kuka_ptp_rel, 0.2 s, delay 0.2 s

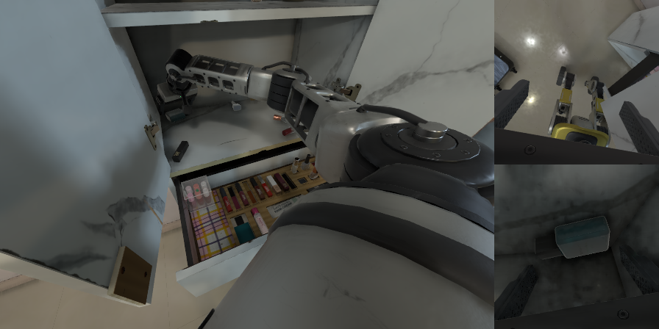R joints 79 45 -74 67 -122 60 35, 679 -358 1016, 64 -10 -76, 16 99 0, 100. L joints 138 36 -101 89 -51 108 -119, 385 165 1270, 0 -2 -100, 9 -100 2, 110. Torso joints 438. Base. Head -50 45. Camera 92 -63 1313, 45 -54 -71, -77 -64 0

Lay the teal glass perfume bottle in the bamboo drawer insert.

R: PTP_REL {A1 -0.46, A2 -0.06, A3 -0.09, A4 -0.18, A5 -0.20, A6 -0.53, A7 0.11}
